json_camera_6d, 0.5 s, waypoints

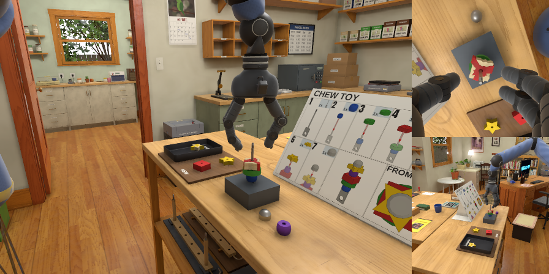R 120 9 662, 2 96 28, -100 2 2, 56, tips 0 -40 177, 15 38 178, -15 39 178. Base. Camera 354, -2 -96 -28
{"arm": {"position": [0.120, 0.009, 0.662], "rotation": [-0.017, 0.282, -0.959, -1.000, 0.017, 0.022], "gripper": 0.056, "thumb": [0.000, -0.040, 0.177], "index": [0.015, 0.038, 0.178], "middle": [-0.015, 0.039, 0.178]}, "base": [0.000, 0.000, 0.000]}

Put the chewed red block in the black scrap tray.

{"arm": {"position": [0.120, 0.055, 0.675], "rotation": [-0.191, 0.276, -0.942, -0.981, -0.026, 0.192], "gripper": 0.046, "thumb": [0.000, -0.036, 0.177], "index": [0.015, 0.034, 0.178], "middle": [-0.015, 0.034, 0.178]}, "base": [0.000, 0.000, 0.000]}
